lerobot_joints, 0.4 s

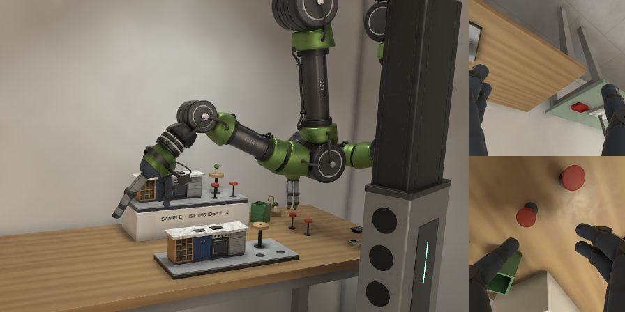R joints -1 -12 104 -30 -65 -127, 433 -265 112, 0 1 -100, -70 71 0, 66, tips 0 -42 145, 12 41 146, -12 41 147. L joints 66 -17 131 -6 -69 -137, 263 540 273, 40 7 -91, -17 98 0, 126, tips 0 75 145, 12 -74 147, -12 -74 147. Torso joints 837. Base. Camera -629 1223 580, 66 -73 -17, -74 -68 4
{"right_j1.pos": -0.8, "right_j2.pos": -12.1, "right_j3.pos": 103.6, "right_j4.pos": -30.5, "right_j5.pos": -64.8, "right_j6.pos": -127.0, "right_grip.pos": 52, "right_thumb_x.pos": 0.0, "right_thumb_y.pos": -42.0, "right_thumb_z.pos": 145.2, "right_index_x.pos": 11.5, "right_index_y.pos": 41.4, "right_index_z.pos": 146.4, "right_middle_x.pos": -11.5, "right_middle_y.pos": 41.0, "right_middle_z.pos": 146.6, "left_j1.pos": 66.1, "left_j2.pos": -16.7, "left_j3.pos": 131.4, "left_j4.pos": -6.0, "left_j5.pos": -69.3, "left_j6.pos": -137.4, "left_grip.pos": 100, "left_thumb_x.pos": 0.0, "left_thumb_y.pos": 75.2, "left_thumb_z.pos": 145.4, "left_index_x.pos": 11.5, "left_index_y.pos": -74.1, "left_index_z.pos": 146.5, "left_middle_x.pos": -11.5, "left_middle_y.pos": -74.1, "left_middle_z.pos": 146.5, "t1.pos": 836.6, "forward.pos": 0.0, "left.pos": 0.0, "turn_left.pos": 0.0}

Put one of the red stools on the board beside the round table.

{"right_j1.pos": 5.8, "right_j2.pos": -10.7, "right_j3.pos": 101.9, "right_j4.pos": -26.4, "right_j5.pos": -59.8, "right_j6.pos": -135.9, "right_grip.pos": 53, "right_thumb_x.pos": 0.0, "right_thumb_y.pos": -42.1, "right_thumb_z.pos": 145.1, "right_index_x.pos": 11.5, "right_index_y.pos": 41.9, "right_index_z.pos": 146.4, "right_middle_x.pos": -11.5, "right_middle_y.pos": 41.9, "right_middle_z.pos": 146.6, "left_j1.pos": 66.1, "left_j2.pos": -16.7, "left_j3.pos": 131.4, "left_j4.pos": -6.0, "left_j5.pos": -69.3, "left_j6.pos": -137.4, "left_grip.pos": 100, "left_thumb_x.pos": 0.0, "left_thumb_y.pos": 75.2, "left_thumb_z.pos": 145.4, "left_index_x.pos": 11.5, "left_index_y.pos": -74.1, "left_index_z.pos": 146.5, "left_middle_x.pos": -11.5, "left_middle_y.pos": -74.1, "left_middle_z.pos": 146.5, "t1.pos": 836.6, "forward.pos": 0.1, "left.pos": 0.0, "turn_left.pos": 0.0}
